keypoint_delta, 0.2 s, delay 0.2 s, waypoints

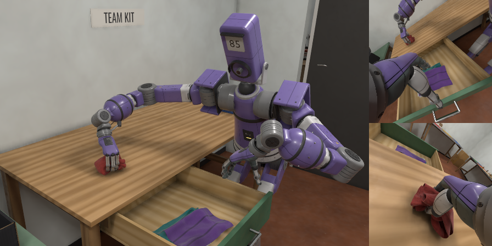R -288 676 1241, 1 100 -1, 47 -2 -88, 10, tips 15 31 124, 21 55 125, 4 55 125, -13 52 122. L 222 568 997, 10 99 4, 81 -6 -59, 96, tips 15 12 123, 21 -104 125, 4 -106 126, -13 -106 121. Base. Camera 1491, 1 35 94, 100 -3 0

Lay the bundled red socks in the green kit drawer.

R500484500505500492496500509t502513497i500493498m500497499r500497499 L500500500500500500500500500t500500500i500499500m500500500r500500500 B500500500
